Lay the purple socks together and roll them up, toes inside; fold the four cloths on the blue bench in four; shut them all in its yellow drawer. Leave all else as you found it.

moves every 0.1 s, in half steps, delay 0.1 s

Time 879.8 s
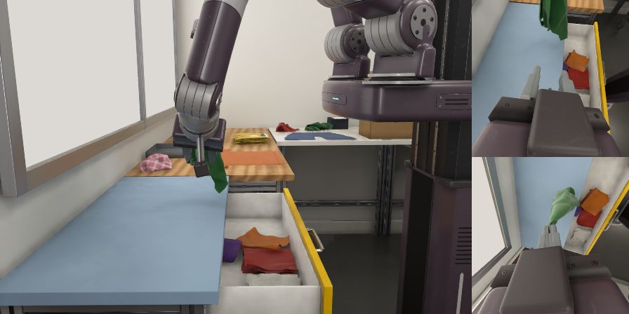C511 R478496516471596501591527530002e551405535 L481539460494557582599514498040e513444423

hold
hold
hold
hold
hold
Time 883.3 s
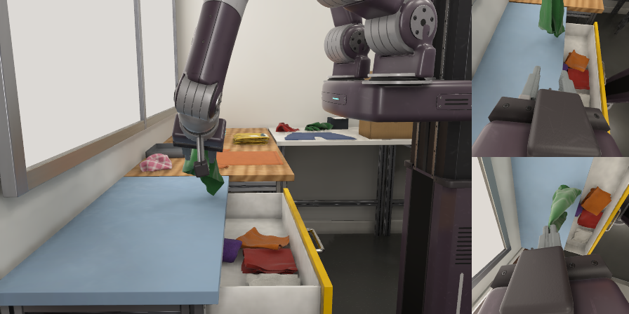C511 R478500516470596501591528529002e550407534 L481539460494557582599514498040e513444423

L503510540508500492500
L503516558512500488494
L503518570514500486500
R502498502 L503520574514500484494
L503520574514500484500
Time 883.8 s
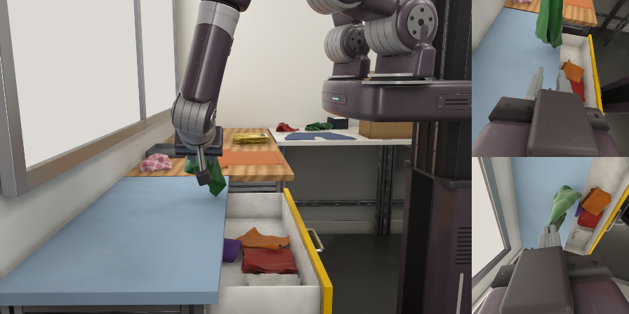C511 R478500516470596501591528529002e550407534 L481544475500548587600502498024e507453431

L503520574514500486494
L503520572512500488500
L503524570508498494500
L505526568
L505520554
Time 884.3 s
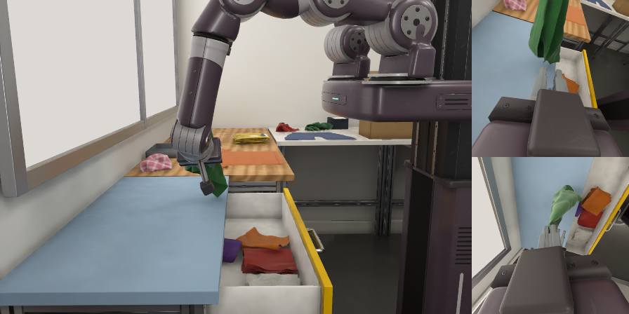C511 R478500516470596501591528529002e550407534 L481551495505540591600493498018e503463443

L503514536
L502506518500500500500
L502500506
hold
hold
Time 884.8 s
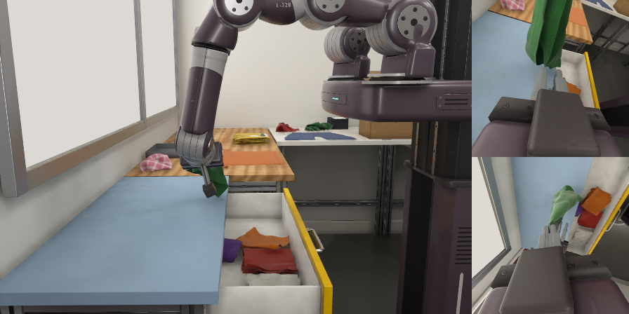C511 R478500516470596501591528529002e550407534 L482553500505540591600493498018e502465447

hold
hold
hold
hold
hold
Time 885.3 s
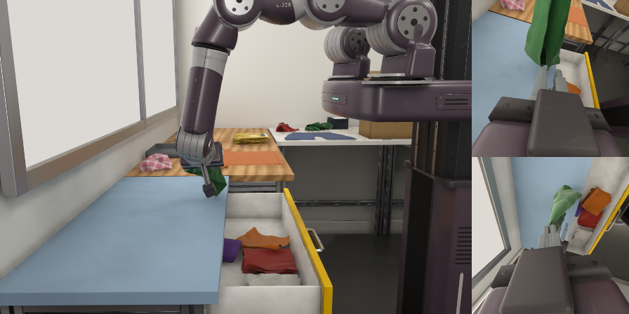C511 R478500516470596501591528529002e550407534 L482553500505540591600493498018e502465447

hold
hold
hold
hold
hold
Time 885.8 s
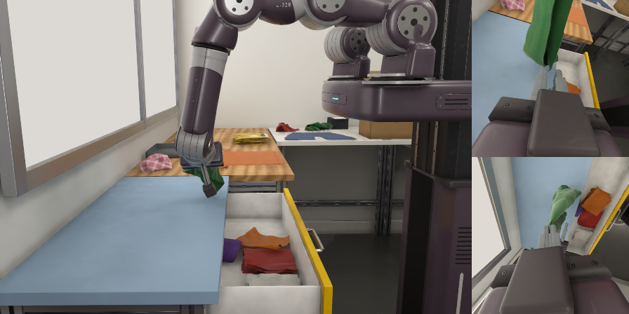C511 R478500516470596501591528529002e550407534 L482553500505540591600493498018e502465447

hold
L502500504
L502504510
L502504514
L504504514
L504506516
L502506516
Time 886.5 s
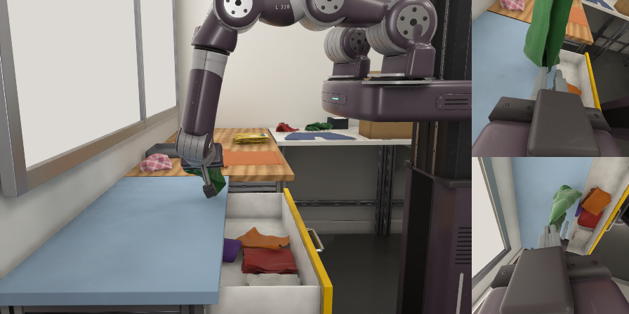C511 R478500516470596501591528529002e550407534 L482554502505540591600493498018e502466449

L502506518
L504506516
L504504512
L502502508
hold
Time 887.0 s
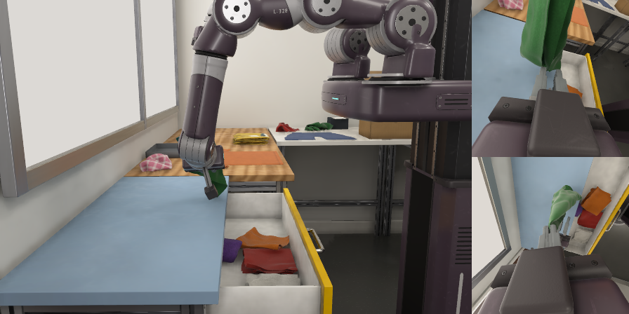C511 R478500516470596501591528529002e550407534 L482556506505540591600493498018e502468452

L502498502
hold
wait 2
L502502498502498502500
L502504496506498502500
L502508496510500500500
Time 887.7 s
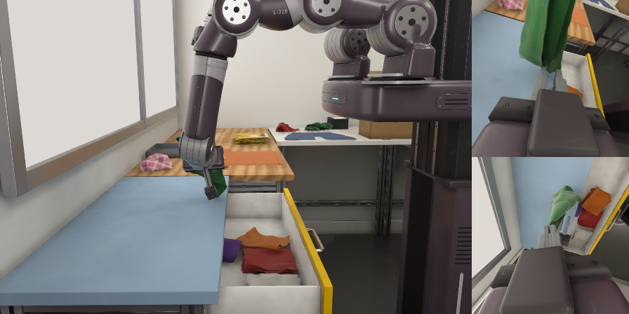C511 R478500516470596501591528529002e550407534 L482556507504539592600494499018e502469452

L504510496514500502500
L502510496516498502500
L502510498516498502500
L502510504516498502500
L504508508516498500500
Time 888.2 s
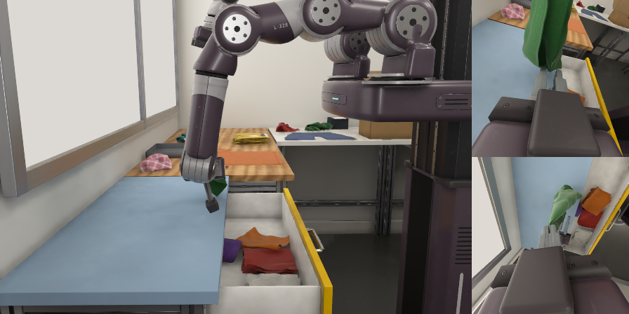C511 R478500516470596501591528529002e550407534 L482559506503527596600495498018e502480449

L504504510514498500500
L502502508510498500500
hold
hold
hold
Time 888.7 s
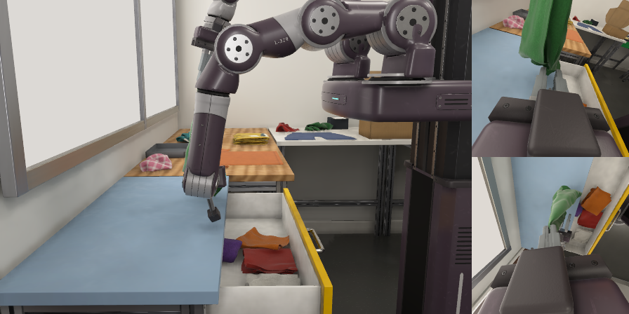C511 R478500516470596501591528529002e550407534 L482561507502518598600494499018e502485450

hold
hold
hold
hold
hold
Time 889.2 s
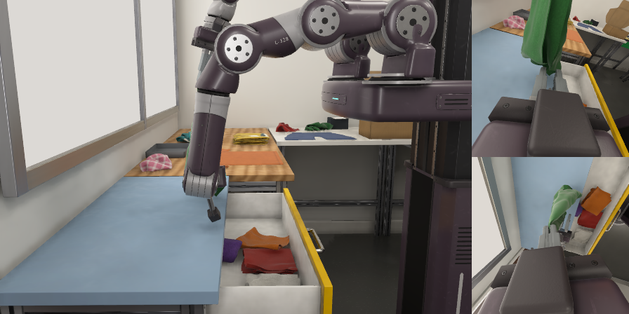C511 R478500516470596501591528529002e550407534 L482561507502518598600494499018e502485450

hold
hold
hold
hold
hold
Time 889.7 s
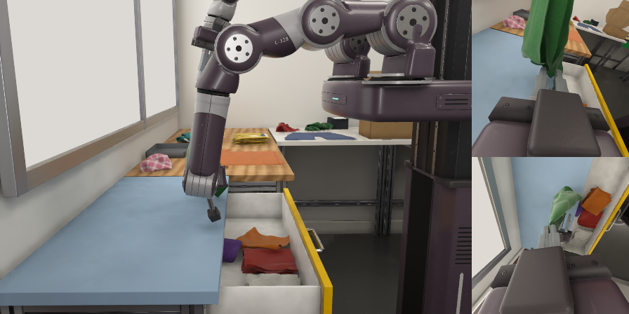C511 R478500516470596501591528529002e550407534 L482561507502518598600494499018e502485450

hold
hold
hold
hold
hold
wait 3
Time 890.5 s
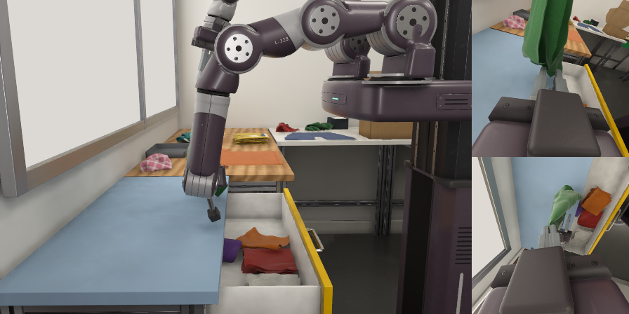C511 R478500516470596501591528529002e550407534 L482561507502518598600494499018e502485450

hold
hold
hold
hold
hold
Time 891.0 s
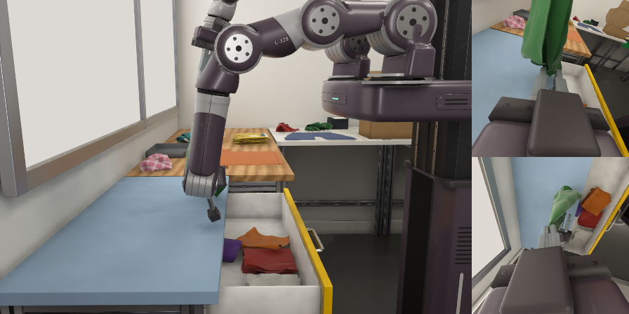C511 R478500516470596501591528529002e550407534 L482561507502518598600494499018e502485450

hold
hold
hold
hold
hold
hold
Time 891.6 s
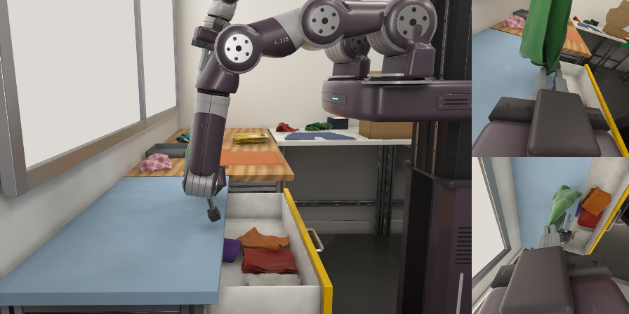C511 R478500516470596501591528529002e550407534 L482561507502518598600494499018e502485450

L502496500
L502494500
L502490502498502502500
L502490502
L502490502498500500500
L502490500498500500500
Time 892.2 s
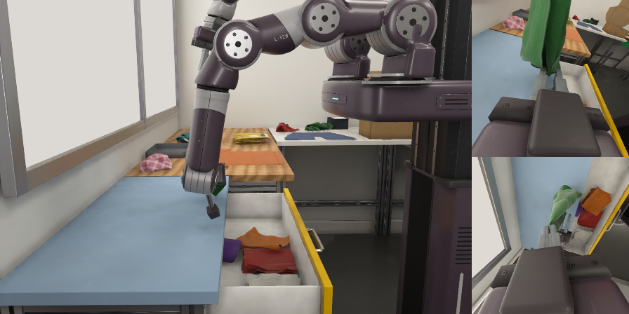C511 R478500516470596501591528529002e550407534 L482559508502519598600495499018e502482450

L502490500498502500500
L502490500
hold
L502494502498500500500
hold
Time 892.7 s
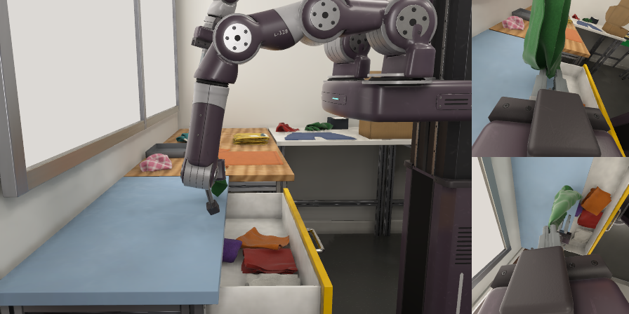C511 R478500516470596501591528529002e550407534 L482557508503521598600495498018e502480450

L502496500
hold
hold
hold
hold
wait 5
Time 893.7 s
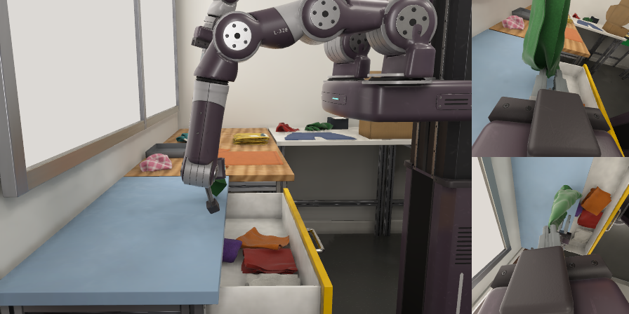C511 R478500516470596501591528529002e550407534 L482557508503521598600495498018e502479450

hold
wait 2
L500498500500500500494
hold
L500498500500500500496
L500498502
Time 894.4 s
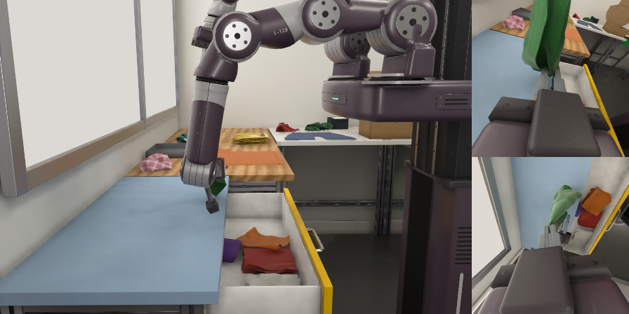C511 R478500516470596501591528529002e550407534 L482557508503521598600495498004e502480450

L500498502500500500497
L500498500
L500498500
hold
hold
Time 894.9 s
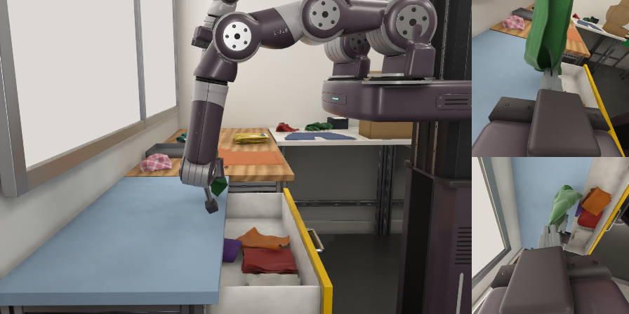C511 R478500516470596501591528529002e550407534 L481557508503521598600495498002e502480450

L502498500500500502504
hold
L502498500500500500500
hold
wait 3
R504500504494500500500 L502488490494500502500
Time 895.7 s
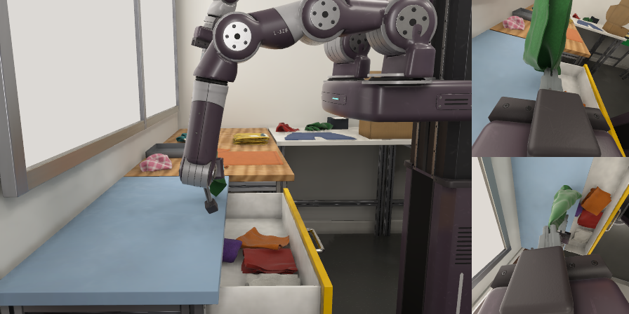C511 R478500516470596501591528529002e550407534 L482557508503521598600495498002e502480450

R504502508488502498500 L502478476486500506500
R506504512484504498500 L501466466480500508500
R508506514480504496500 L501458458478500508500
R506506516480504496500 L501456454474502508500
R506508514480504498500 L501456454474502510500
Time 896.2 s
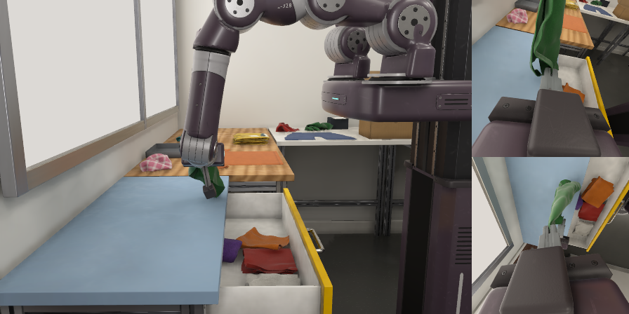C511 R479502519473595488593529523002e550406538 L481549499500536593600501499002e502466446

R506508514480504498500 L501454456474500510500
R508508512478502498500 L503454456472500509500
R508508510478502498500 L503452458470500509500
R508510510478502498500 L503450460470498509500
R508510510478504498500 L503450460470498509500
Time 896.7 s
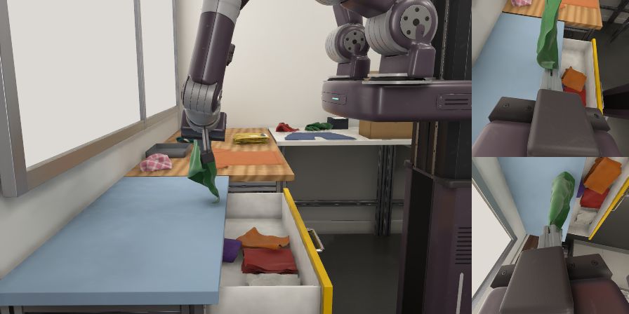C511 R480505522474591469594532514002e549408544 L481536486494560580599511499002e511437442

R508510508480504500500 L503452460468498509500
R510510506480502500500 L503450462468498509500
R510510506480502500500 L505448464470498509500
R512510506478502500500 L507448468470496507500
R514510504478502500500 L509448470468494507500
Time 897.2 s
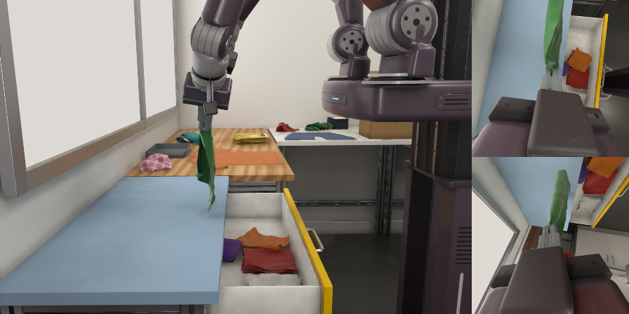C511 R482508524473583452594533505002e547411548 L482522476486579560598518499002e526418444

R516508504478502500500 L510448474468494509500
R516508502480502502500 L512450478470494507500
R514506502484502502500 L510458482476496504500
R510504500488500500500 L506470488484498504500
L504486494490500502500
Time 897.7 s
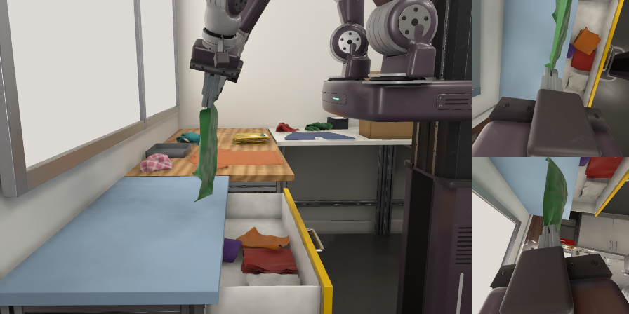C511 R485510525472574439594535499002e546415552 L485511470478589539597524499002e540406449

L502496498496500500500
hold
hold
hold
hold
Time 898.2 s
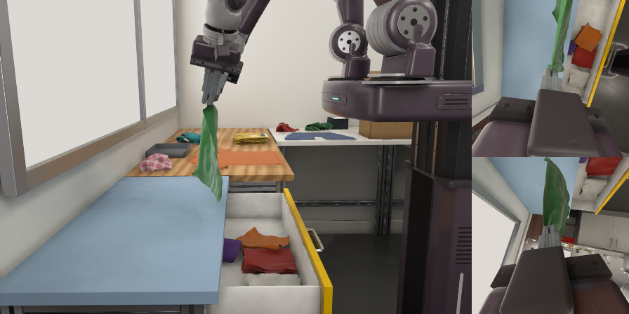C511 R485510525472574439594535499002e546415552 L485511470479590538597524498002e541405449

hold
hold
hold
hold
R504500498
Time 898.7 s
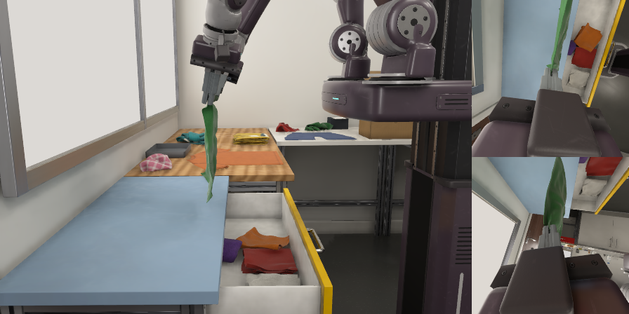C511 R485510525472574439594534499002e546415552 L485511470479590538597524498002e541405449

hold
hold
hold
hold
hold
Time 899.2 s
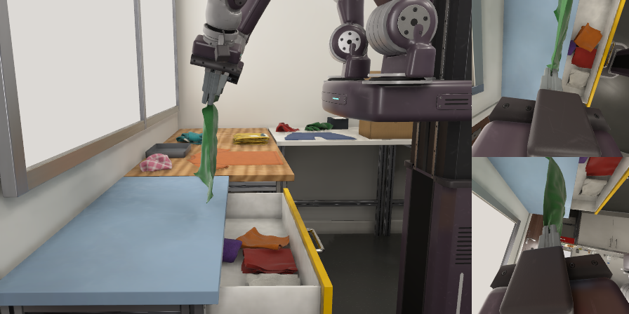C511 R485510524472574439594535499002e546415552 L485511470479590538597524498002e541405449

hold
hold
hold
hold
hold
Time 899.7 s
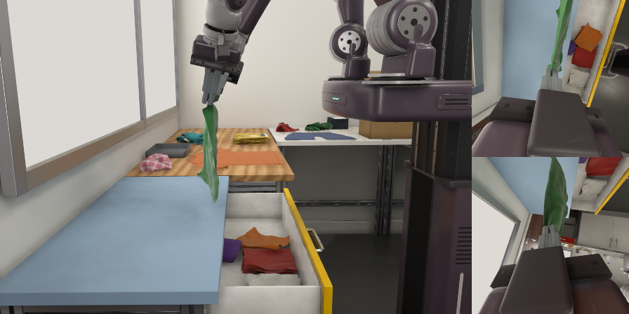C511 R485510524472574439594535499002e546415552 L485511470479590538597524498002e541405449

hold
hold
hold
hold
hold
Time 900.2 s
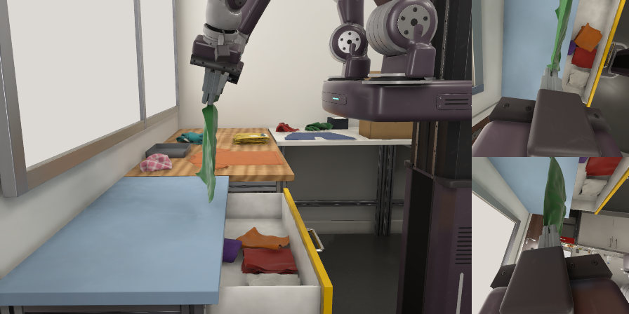C511 R485510524472574439594535499002e546415552 L485511470479590538597524498002e541405449

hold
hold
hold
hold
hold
